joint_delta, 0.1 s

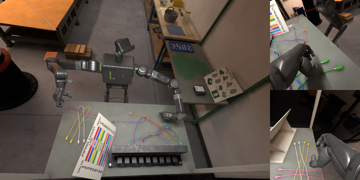R joints 143 93 -111 129 80 -84 73, 369 -365 1170, 17 31 -94, 87 -50 -1, 25, tips 16 19 106, 16 74 108, 6 44 74, -10 40 66, -21 39 60. L joints 68 73 -85 65 122 -100 -100, 308 498 900, -36 4 -93, 10 99 0, 14, tips 18 -26 106, 18 -68 108, 7 -43 74, -10 -40 66, -21 -39 60. Torso joints 337. Base. Camera 821 5 2057, -56 14 -81, 3 99 15

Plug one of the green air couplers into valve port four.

R500500500500500500500501t501500500i500500500m500500500r500500500l500500499 L496488498491486492473501t500500500i500500500m500500500r500500499l500500500 B500500500
